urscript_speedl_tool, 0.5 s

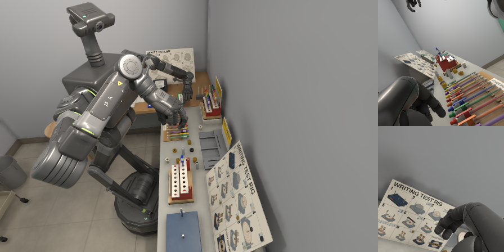R -77 440 504, 0 100 -1, 97 0 -24, 43, tips 15 18 124, 24 76 126, 6 76 126, -10 40 66, -21 39 59. L -72 847 1187, -14 83 -53, -7 53 85, 8, tips 15 -30 124, 15 -64 125, 6 -43 74, -10 -40 66, -21 -40 59. Base. Camera 928, -3 67 74, 100 4 0

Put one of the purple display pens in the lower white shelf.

speedl(in_tool([-0.001, 0.000, 0.000, 0.00, 0.00, 0.00]), a=5) # right
rq_move(141) # right
set_thumb([0.000, 0.000, 0.000]) # right
set_index([0.000, 0.000, 0.000]) # right
set_middle([0.000, 0.000, 0.000]) # right
set_ring([0.000, 0.000, 0.000]) # right
set_little([0.000, 0.000, 0.000]) # right
speedl(in_tool([-0.002, 0.006, 0.009, 0.00, 0.01, 0.00]), a=5) # left
rq_move(232) # left
set_thumb([0.000, 0.000, 0.000]) # left
set_index([0.000, 0.000, 0.000]) # left
set_middle([0.000, 0.000, 0.000]) # left
set_ring([0.000, 0.000, 0.000]) # left
set_little([0.000, 0.000, 0.000]) # left
set_base([0.000, 0.000, 0.000])
